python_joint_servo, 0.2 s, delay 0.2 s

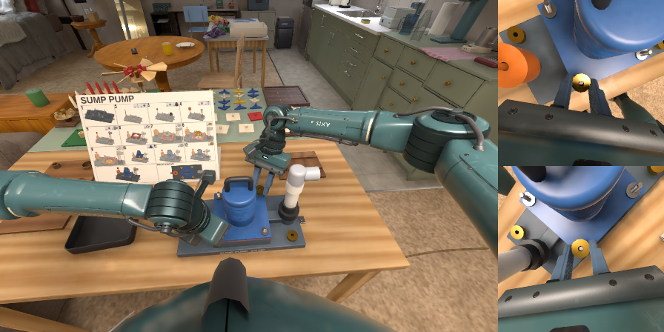R joints 83 22 -98 73 -73 79 83, 485 -69 90, -27 21 -94, 58 81 1, 27. L joints 78 36 -100 128 -127 73 -117, 360 55 90, 28 -20 -94, -58 -81 0, 27. Torso joints 435. Base. Camera 112 -7 546, 71 -6 -70, -8 -100 0
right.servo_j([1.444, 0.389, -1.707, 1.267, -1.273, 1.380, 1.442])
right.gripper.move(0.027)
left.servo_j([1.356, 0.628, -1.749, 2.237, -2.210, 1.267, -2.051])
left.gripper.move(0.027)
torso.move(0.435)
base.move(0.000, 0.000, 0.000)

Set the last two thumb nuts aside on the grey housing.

right.servo_j([1.463, 0.394, -1.701, 1.282, -1.266, 1.402, 1.438])
right.gripper.move(0.017)
left.servo_j([1.373, 0.634, -1.729, 2.258, -2.185, 1.289, -2.029])
left.gripper.move(0.018)
